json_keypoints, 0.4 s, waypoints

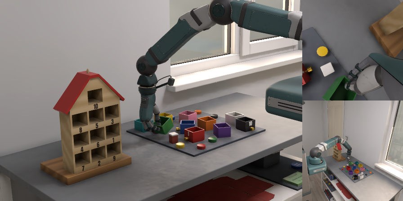R 634 192 65, 14 -58 -80, -19 78 -60, 1, tips 15 40 125, 21 56 125, 4 56 126. Base. Camera -755 1270 638, 77 -58 -26, -61 -79 -3
{"arm": {"points": [616.3, 261.7, 160.8, 635.6, 183.3, 71.3, 631.6, 199.9, 58.5], "thumb": [15.0, 39.6, 124.5], "index": [21.3, 55.7, 125.5], "middle": [4.1, 56.0, 125.7]}, "base": [0.0, 0.0, 0.000]}

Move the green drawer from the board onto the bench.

{"arm": {"points": [616.7, 261.5, 196.8, 635.7, 183.5, 107.0, 632.0, 199.1, 95.0], "thumb": [15.2, 41.9, 123.5], "index": [21.1, 54.0, 125.2], "middle": [4.1, 54.3, 124.4]}}
